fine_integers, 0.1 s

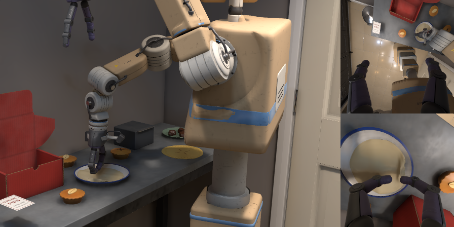R 444 -49 37, 3 1 -100, -10 100 0, 15, tips 0 -19 130, 0 13 130. L 399 155 493, 1 0 -100, 0 -100 0, 126, tips 0 75 146, 0 -74 147. Base. Camera -261 1464 681, 28 -92 -26, -95 -30 3
44439,-4938,3653,-1506,31068,87,1536,0,-1872,12977,0,1324,12955,39879,15492,49281,31386,4,151,12610,0,7453,14603,0,-7407,14654,0,0,0

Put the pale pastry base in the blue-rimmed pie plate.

44343,-4990,5590,-1511,31090,74,3088,0,-2357,13092,0,2328,13047,39879,15482,49280,31399,3,153,12610,0,7453,14603,0,-7407,14654,30,13,3
